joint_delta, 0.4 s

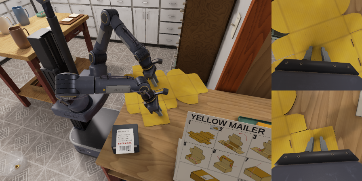R joints 16 37 36 84 -49 51 18, 612 -174 18, 41 11 -90, 26 -97 0, 20. L joints -33 33 -10 94 -33 42 43, 545 56 18, 42 -1 -91, -1 -100 0, 30. Torso joints 372. Base. Camera 668 -712 710, -23 68 -70, 96 28 -5

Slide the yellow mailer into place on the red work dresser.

R521408489641509466584500 L506506500495501497496501 B500500500
